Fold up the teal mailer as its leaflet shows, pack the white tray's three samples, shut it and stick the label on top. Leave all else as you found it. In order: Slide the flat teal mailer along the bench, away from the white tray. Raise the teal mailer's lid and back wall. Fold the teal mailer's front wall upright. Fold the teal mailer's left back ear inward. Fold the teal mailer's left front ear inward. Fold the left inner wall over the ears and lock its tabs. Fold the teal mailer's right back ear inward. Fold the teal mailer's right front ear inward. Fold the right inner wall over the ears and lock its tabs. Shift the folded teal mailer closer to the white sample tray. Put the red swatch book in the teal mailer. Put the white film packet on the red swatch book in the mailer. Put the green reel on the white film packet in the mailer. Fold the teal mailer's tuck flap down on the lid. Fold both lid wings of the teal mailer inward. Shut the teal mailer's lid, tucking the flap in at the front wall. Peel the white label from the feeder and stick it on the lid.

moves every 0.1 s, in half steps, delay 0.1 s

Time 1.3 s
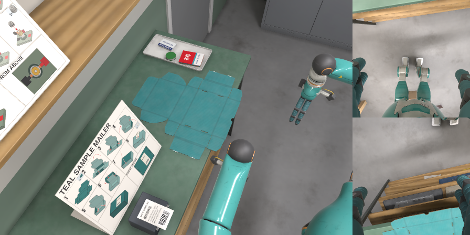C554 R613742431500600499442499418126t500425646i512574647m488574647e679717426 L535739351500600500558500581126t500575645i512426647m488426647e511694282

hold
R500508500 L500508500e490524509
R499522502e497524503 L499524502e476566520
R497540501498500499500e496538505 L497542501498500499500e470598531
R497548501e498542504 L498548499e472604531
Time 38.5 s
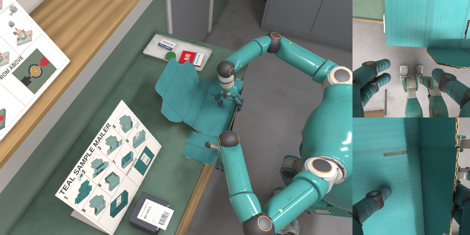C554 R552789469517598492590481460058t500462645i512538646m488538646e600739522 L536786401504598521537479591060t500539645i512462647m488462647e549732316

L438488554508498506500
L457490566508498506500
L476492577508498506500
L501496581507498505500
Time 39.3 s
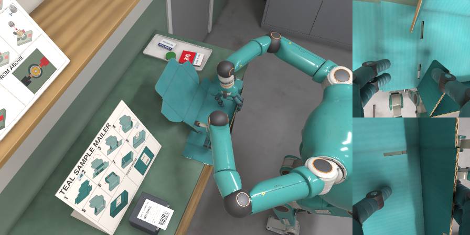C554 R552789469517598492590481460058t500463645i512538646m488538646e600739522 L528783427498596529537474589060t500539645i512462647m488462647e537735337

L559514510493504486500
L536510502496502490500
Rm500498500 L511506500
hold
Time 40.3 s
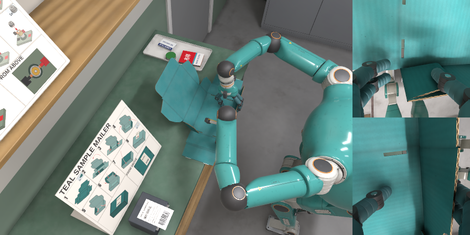C554 R552789469517598492590481460058t500462645i512538646m488538646e600739522 L540785430506597525536474590060t500539646i512462647m488462647e536736341

L465432485504500500500e510476481
L470432463512500498500e520480452
L479444432519498497500t500499499e537488412
L486460409526496496500e560494378
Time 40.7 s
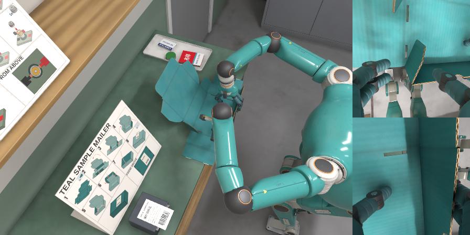C554 R552789469517598492590481460058t500463645i512538646m488538646e600739522 L534771425507595531536469588062t500541646i512462647m488462647e538732337

L486490399528496496500e583494366
L483516397528498496500
L479542400528498496500
Rm500499500 L477550410526496496500
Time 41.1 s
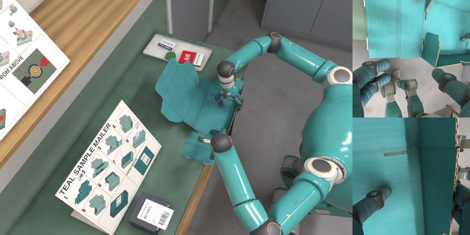C554 R552789469517598492590481460058t500463645i512538646m488538646e600739522 L531771401508585552532448579060t500539645i512462647m488462647e560730305

L485536444514498497500
L493514482504500500500
hold
hold
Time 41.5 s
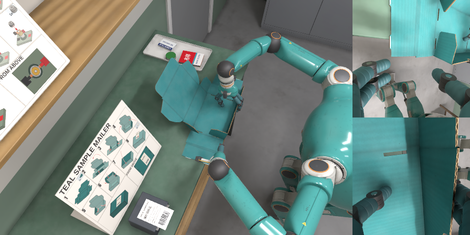C554 R552789469517598492590481460058t500463645i512538646m488538646e600739522 L529775394508581558531442576060t500539645i512462647m488462647e567728300

Rt500496502i500497500 L490538509
Rt500506500i500493500m500493500 L482574516
Rt500517497i500486498m500486498 L480588522
Rt500523495i500482497m500481497 L484576528
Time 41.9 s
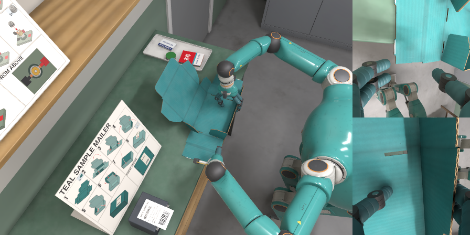C554 R551790470517598492590481460052t500466644i512535646m488536646e600739522 L527787397509581558531443576060t500539645i512462647m488462647e563731302

Rt500516497i500487498m500486498 L500544537
Rt500508500i500489499m500488499 L512514544
Rt500498503i500493500m500492500 L511500531
Rt500494503i500496500m500495500
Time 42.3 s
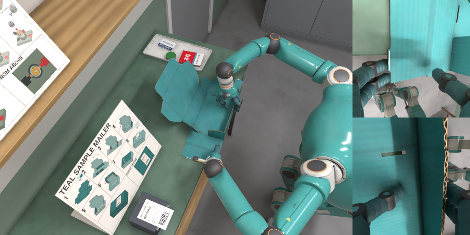C554 R552791469520598491589478461028t500483641i512527646m488528646e599740521 L528793404509581558531443576060t500539645i512462647m488462647e558734305

Rt500492503i500498500m500497500
Rt500491503i500499500m500498500
Rt500490503m500499500
Rt500489504i500499500
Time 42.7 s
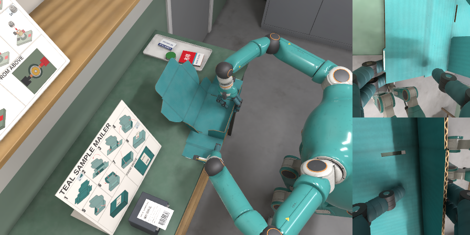C554 R552791469520598491589478461029t500483641i512528646m488529646e599740521 L528793404508581558531443576060t500539645i512462647m488462647e558734306

R498514504i500499500m500499500 L499500502t500503500i500497500m500497500
Rt500488504i500499500 L506480507502510516500t500511500i500489500m500489500
Ri500499500 L512452512505520535500t500519500i500481500m500481500
Ri500499500 L514446513507530544500t500523500i500478500m500478500
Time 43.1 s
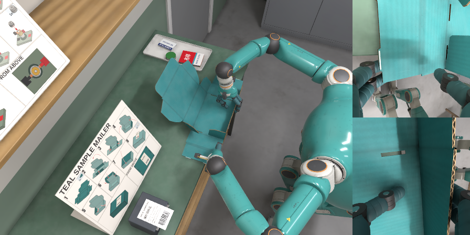C554 R552791469520597491589478461031t500482641i512530647m488531647e599740521 L529789405505581558540445573072t500545645i512456647m488456647e558734305

Ri500499500m500498500 L513458510509536545500i500481499
L509468508512540544500i500486499
L506474507514544543500i500492499
L502480505515546541500
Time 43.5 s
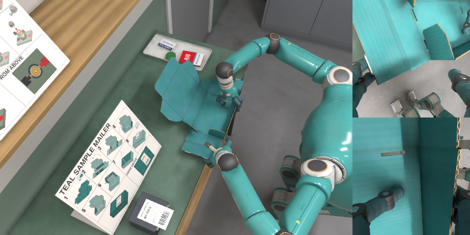C554 R552791469520598491589478461032t500481641i512530647m488531647e599740521 L532780407495575566577461550113t500565645i512431646m488438647e565729301

L497484503517546537500t500499500i500501500
L490486502519550532500i500503500
Ri500499500 L484488502521552528500i500504501
L480492500522554525500i500504501
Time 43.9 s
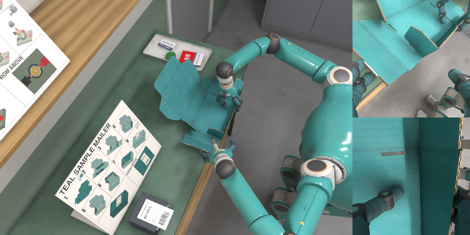C554 R552791469520598491589478461032t500481642i512530647m488530647e599740521 L531776408501566575595476520112t500564645i512432646m488437647e567729300

L478492500522556525500i500504501
L468492508523552523500i500504500
L452492517523548518500i500504500e441532542
L441494527521538513500e434534554
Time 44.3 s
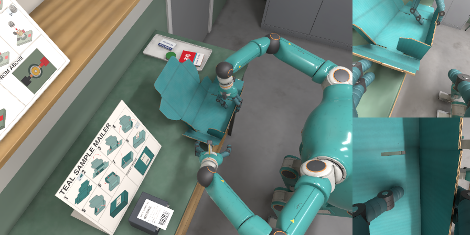C554 R552791469520598491589478461032t500481642i512530647m488530647e599740521 L526774409522554581598491480110t500564645i512437646m488437647e561733303

L436494534517526507500e439534557
L440498535512512498500e446536555
L442498540509502493500i500499500e457532551
L443500541507496490500e461524551
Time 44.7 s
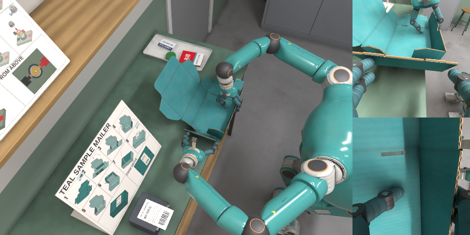C554 R552791469520598491589478461032t500481642i512530647m488530647e599740521 L513772415534546582593497464109t500564645i512439646m488437647e548740315

L443498541507496490500e464520554
L443498541505494487500i500499500
L444502539506494485500
L447514528504492471500
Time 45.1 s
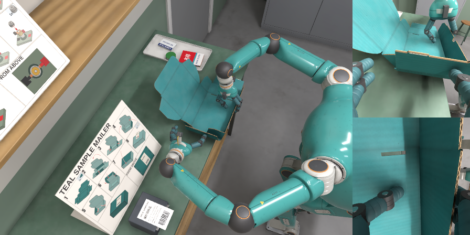C554 R552791469520598491589478461032t500481642i512530647m488530647e599740521 L500772425535538586593489466110t500565645i512438646m488437647e539747330

L453530515502490453500
L472528521501496451500
L496512535505504463500
L520492545507512483500t500499501
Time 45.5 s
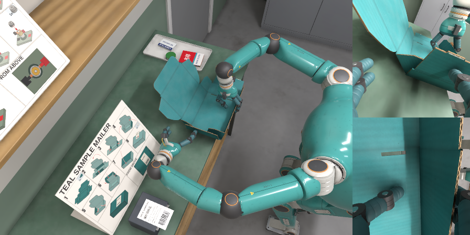C554 R552791469520598491589478461032t500481642i512530647m488530647e599740521 L494776429542525587587463468110t500564645i512437646m488437647e535753340

L534480543506516507500
L548476529506514522500
L559478510508510527500e512474451
L566482493509504525500i500502501e523484425
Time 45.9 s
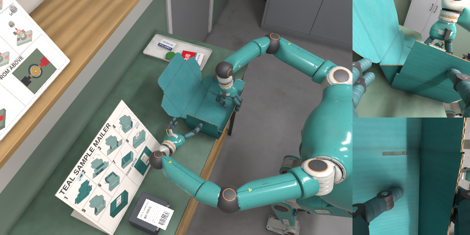C554 R552791470519598491589479460033t500479642i512530647m488529647e599740521 L504771436549524584586473457111t500563646i512434645m488437647e534753342

L568488488509498519500e527500420
L556502502506494500500i500506502e525522441
L539516525502490479500t500501500
L525530543493488471500t500501499i500511503
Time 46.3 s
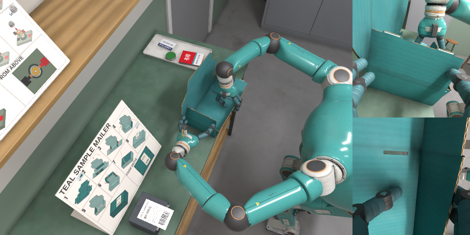C554 R552790470519598491589479460034t500478642i512530647m488529647e600740522 L514771436543521588589475462114t500563646i512428644m488437647e539755330

L519538552486486472500t500500499i500510503m500501500
L519540543483476495500t500493501i500511504m500505501
L518546525483466521500t500487502i500509502m500509501
L509538508479462524500
